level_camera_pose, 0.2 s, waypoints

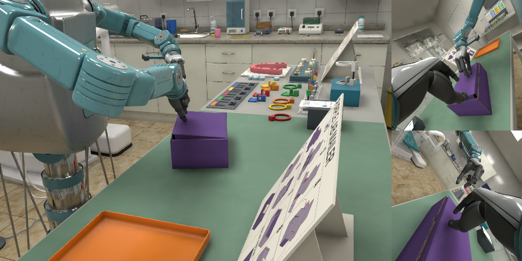R -50 341 1081, 20 93 32, 8 -34 94, 9, tips 14 30 124, 15 65 126, 6 44 74. L -72 290 1210, 11 89 -45, -33 46 82, 23, tips 15 -20 124, 15 -72 125, 6 -44 74. Base. Camera 1300, -2 34 94, 100 5 0
R487585520520593532508466594009t500500500i500500500m500500500 L482573552511589455467546582023t500500500i500500500m500500500 B500500500

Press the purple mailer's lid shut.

R486589520519593532508466594010t502500500 L483572558512590459472543586018t500496500i500504500
